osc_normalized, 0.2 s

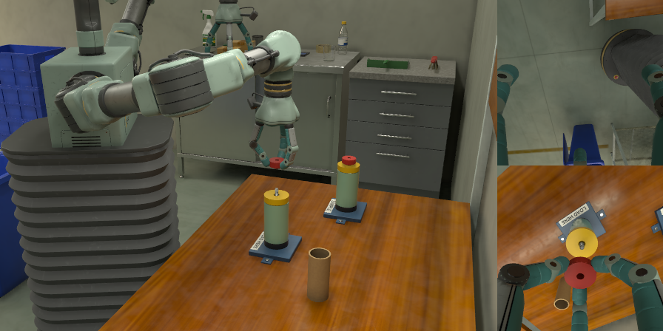R 469 -275 227, 0 0 -100, 100 6 0, 29, tips 0 -22 146, 20 11 146, -20 11 146. L 383 355 374, 0 0 -100, 0 -100 0, 142, tips 0 82 147, 71 -41 147, -71 -41 147. Base. Camera 342 -1356 635, 5 93 -36, 100 -6 -1

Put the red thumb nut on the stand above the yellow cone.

[0.001, 0.007, -0.114, 0.000, 0.000, 0.000, 0.80, 0.000, 0.000, 0.000, 0.000, 0.000, 0.000, 0.000, 0.000, 0.000, 0.000, 0.000, 0.000, 0.000, 0.000, 0.000, -1.00, 0.000, 0.000, 0.000, 0.000, 0.000, 0.000, 0.000, 0.000, 0.000, 0.000, 0.000, 0.000]
